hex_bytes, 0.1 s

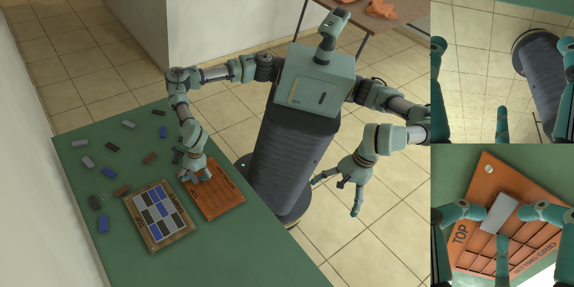R -6 1008 677, 1 100 0, 83 -1 55, 44, tips 0 -30 133, 26 15 133, -26 15 133. L 448 753 480, 0 100 0, -96 0 29, 142, tips 0 82 147, 71 -41 147, -71 -41 147. Base. Camera 1830, 6 76 65, 100 -8 0

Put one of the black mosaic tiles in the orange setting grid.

8467FC7D07F680187CAFB800800800800800800800800800800800800800800800000800800800800800800800800800800800800
